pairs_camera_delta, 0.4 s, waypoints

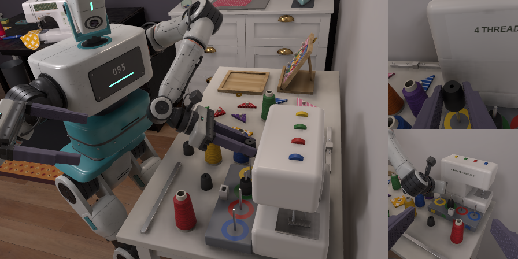R -248 17 728, 94 16 30, 14 61 -78, 128. L 149 45 906, 91 36 18, -6 57 -82, 33. Base. Camera 703, -11 -82 -56

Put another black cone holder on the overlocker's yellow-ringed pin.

L: position x=+1 y=+3 z=+4 rotation rx=+0.0 ry=-0.1 rz=+0.0 grip=-9 | base forward=+0 left=+0 turn_left=+0.0
